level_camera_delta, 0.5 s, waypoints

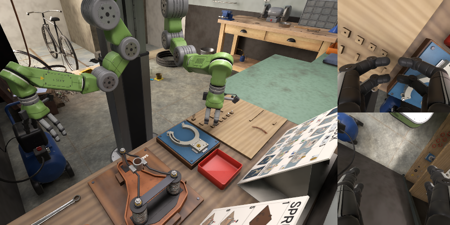R -502 520 584, 0 100 0, 96 0 -28, 126, tips 18 -74 147, 18 74 147, -18 74 147, -18 -74 147. L 190 503 645, 0 100 -1, -28 -1 -96, 13, tips 19 14 131, 18 -14 131, -18 -14 131, -18 14 131. Base. Camera 1365, 1 58 82, 100 -1 0

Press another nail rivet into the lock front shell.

R500500500 L583510593501448500499t500500501i500500500m500501499r500500500 B500500500
